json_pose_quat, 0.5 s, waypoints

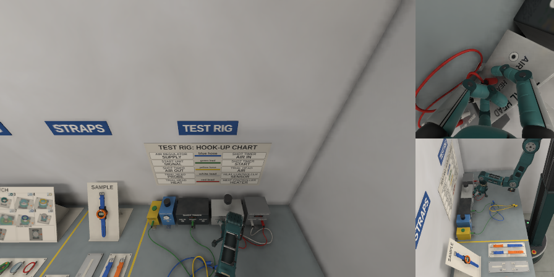R 500 -112 834, 61 -1 -79, 79 -2 61, 32, tips 0 30 106, 20 11 150, -18 10 152. Base. Head 0 33. Camera 119 0 1668, 84 0 -55, 0 -100 0
{"arm": {"position": [0.500, -0.112, 0.834], "rotation": [0.230, 0.676, 0.661, 0.229], "gripper": 0.032, "thumb": [0.000, 0.030, 0.106], "index": [0.020, 0.011, 0.150], "middle": [-0.018, 0.010, 0.152]}, "base": [0.000, 0.000, 0.000], "head": [-0.001, 0.579]}

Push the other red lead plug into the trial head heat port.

{"arm": {"position": [0.471, -0.111, 0.863], "rotation": [0.261, 0.661, 0.655, 0.258], "gripper": 0.036, "thumb": [0.000, 0.030, 0.107], "index": [0.022, 0.013, 0.153], "middle": [-0.019, 0.011, 0.152]}}
